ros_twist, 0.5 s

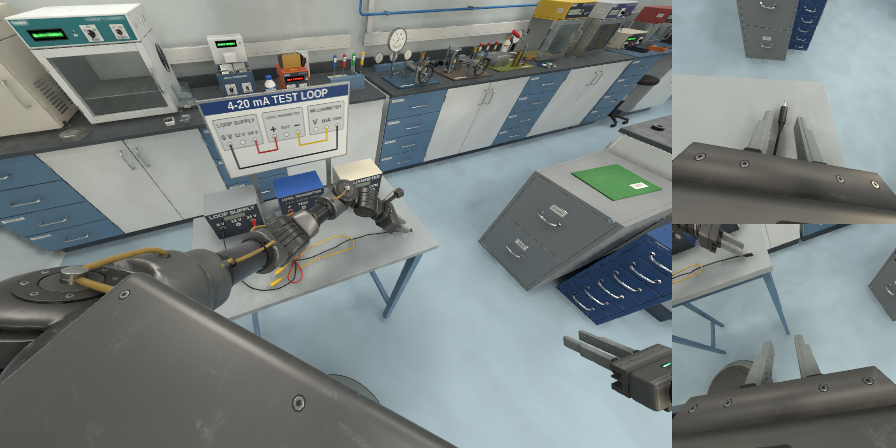R 429 -362 167, 54 46 -71, 64 -76 0, 30. L 702 28 35, 40 -64 -66, -85 -53 0, 30. Head 25 49. Camera 121 32 658, 59 27 -76, 42 -91 0

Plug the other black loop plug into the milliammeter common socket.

right_twist: {linear: {x: 0.000, y: 0.000, z: 0.000}, angular: {x: 0.00, y: 0.00, z: 0.00}}
right_gripper: {position: 0.030}
left_twist: {linear: {x: 0.015, y: -0.023, z: -0.034}, angular: {x: 0.00, y: 0.00, z: 0.00}}
left_gripper: {position: 0.030}
head: {pan: 0.00, tilt: 0.00}
